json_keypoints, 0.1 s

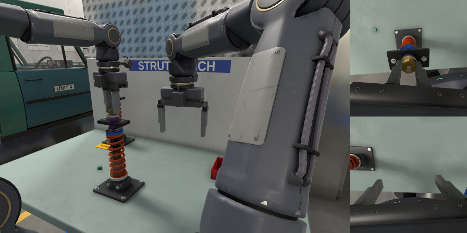R 444 -34 259, 0 0 -100, 0 -100 0, 110. L 464 209 297, 0 0 -100, -29 -96 0, 26. Base. Camera -92 -199 455, 91 32 -27, 33 -95 -1
{"right": {"points": [444.6, -34.3, 378.8, 444.5, 30.6, 258.7, 444.4, -99.4, 258.9]}, "left": {"points": [463.5, 209.2, 416.6, 456.9, 187.4, 296.6, 470.4, 231.5, 296.7]}, "base": [0.0, 0.0, 0.000]}

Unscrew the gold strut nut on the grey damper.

{"left": {"points": [463.5, 207.4, 416.7, 465.5, 197.6, 296.7, 461.6, 217.4, 296.7]}}
